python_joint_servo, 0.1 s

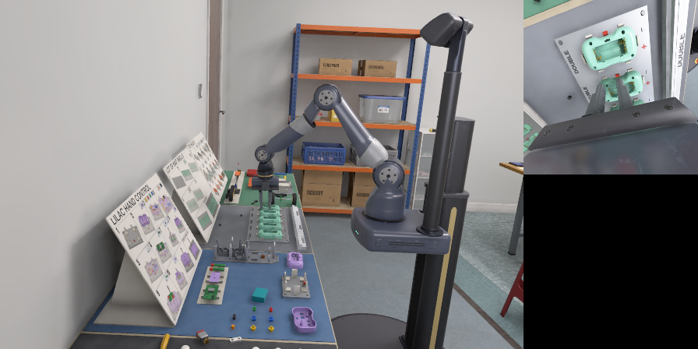R joints 16 48 82 -1 53 75, 516 -135 39, -6 0 -100, -100 1 6, 23. Torso joints 469. Base. Camera 542 1524 582, 0 -97 -24, -100 -1 4
arm.servo_j([0.284, 0.834, 1.435, -0.017, 0.930, 1.303])
arm.gripper.move(0.023)
torso.move(0.469)
base.move(0.000, 0.000, 0.000)

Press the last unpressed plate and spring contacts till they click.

arm.servo_j([0.379, 0.760, 1.585, 0.013, 0.772, 1.188])
